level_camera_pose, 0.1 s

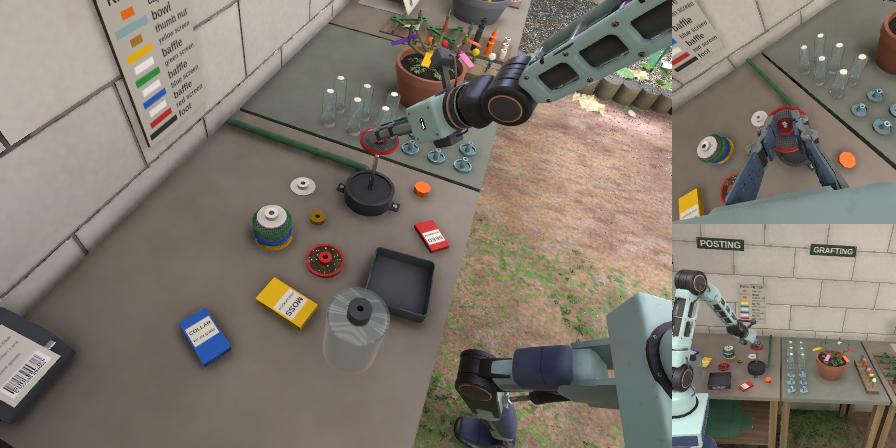R 130 469 612, -46 70 55, 77 0 64, 24. Base. Camera 666, 6 78 63, 100 -8 0
R532617403454570555577500564024 B500500500

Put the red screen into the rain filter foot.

R533619403454570555577500564015
